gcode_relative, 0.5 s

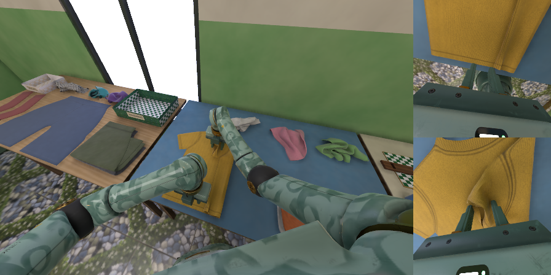R 557 -183 801, 4 -2 -100, -55 -84 0, 40. L 310 -16 854, -1 1 -100, -54 -84 0, 28. Base. Head -14 49. Camera 140 -19 1378, 64 -16 -75, -25 -97 0

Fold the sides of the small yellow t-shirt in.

T1 G91 G1 X0.4 Y-0.3 Z0.3 A0.0 B0.0 C0.0 S14.8
